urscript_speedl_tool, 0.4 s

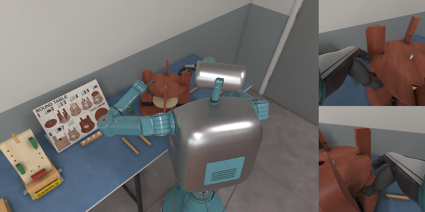R 178 1007 1318, -49 82 -30, -47 4 88, 77, tips 12 1 124, 20 94 125, 4 92 125. L -55 1005 1175, 48 82 30, 58 -4 -81, 76, tips 12 -2 124, 19 -94 125, 4 -92 125. Base. Camera 1216, 1 70 72, 100 -2 0

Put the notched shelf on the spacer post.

speedl(in_tool([-0.037, 0.002, -0.063, -0.03, -0.01, 0.01]), a=5) # right
rq_move(40) # right
set_thumb([0.000, -0.006, -0.001]) # right
set_index([0.001, 0.005, 0.000]) # right
set_middle([0.000, 0.005, 0.000]) # right
speedl(in_tool([-0.025, 0.011, -0.079, 0.01, -0.02, 0.06]), a=5) # left
rq_move(105) # left
set_thumb([0.000, -0.027, 0.000]) # left
set_index([0.001, 0.027, 0.000]) # left
set_middle([0.000, 0.029, 0.000]) # left
set_base([0.000, 0.000, 0.000])
